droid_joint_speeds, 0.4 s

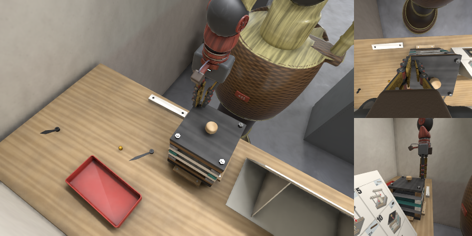R joints 11 -3 42 112 0 29 163, 424 -79 197, -1 0 -100, -10 99 0, 12. Torso joints 365. Base. Camera 813 65 695, -48 -27 -83, -60 80 8

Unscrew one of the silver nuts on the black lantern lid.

[0.00, -0.01, 0.00, 0.01, 0.02, -0.02, -1.07, 0.94, 0.000, 0.000, 0.000, 0.000]
